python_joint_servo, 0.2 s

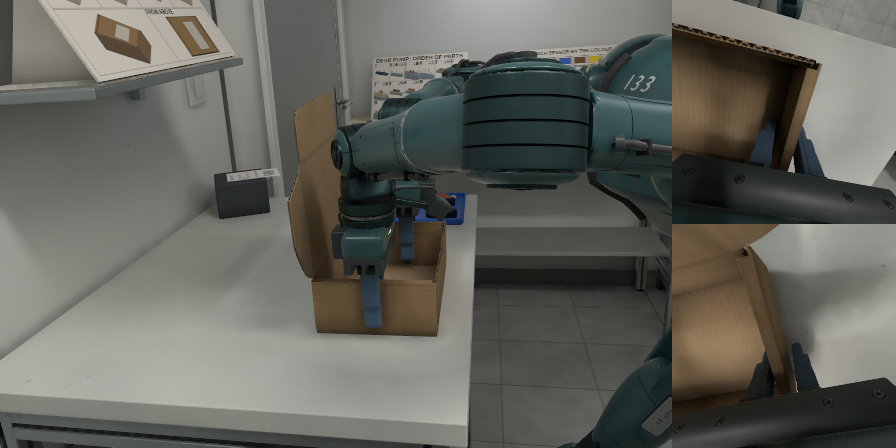R joints 92 23 -92 101 -89 88 -103, 426 -39 29, 1 1 -100, 2 -100 -1, 22. L joints 109 44 -113 107 -80 77 -120, 440 190 31, -1 0 -100, -2 100 0, 22. Torso joints 381. Base. Camera 298 901 387, 24 -92 -31, -97 -23 -8
right.servo_j([1.599, 0.397, -1.600, 1.764, -1.554, 1.540, -1.792])
right.gripper.move(0.022)
left.servo_j([1.894, 0.776, -1.969, 1.876, -1.391, 1.347, -2.093])
left.gripper.move(0.022)
torso.move(0.381)
base.move(0.000, 0.000, 0.000)

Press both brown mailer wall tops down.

right.servo_j([1.660, 0.382, -1.554, 1.705, -1.489, 1.601, -1.841])
left.servo_j([1.973, 0.776, -1.946, 1.866, -1.315, 1.411, -2.111])
torso.move(0.382)
